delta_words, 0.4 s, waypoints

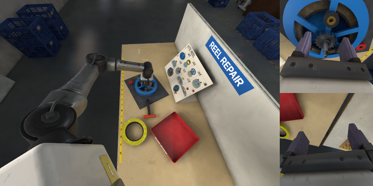R 398 381 -190, 0 100 0, 61 0 -79, 94. L 55 659 473, 0 100 0, -100 0 4, 66. Head 52 60. Camera 742, 0 87 49, 100 0 0

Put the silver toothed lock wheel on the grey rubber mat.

R right 0 L left 1 down 15 tipaway 0 E499500
